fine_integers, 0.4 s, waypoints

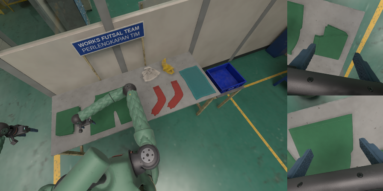R 550 234 992, 0 0 -100, 1 100 0, 102. L 538 560 1270, 10 0 -99, 0 100 0, 83. Base. Camera 45 -273 2160, 46 -8 -88, -33 -94 -9
54961,23428,99175,146,31415,-2,10220,53762,56037,127012,60,30366,-59,8279,0,0,0

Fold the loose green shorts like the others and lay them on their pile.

54507,24798,95698,144,31424,-25,4563,64098,50420,118668,44,30521,-54,4579,0,21,3
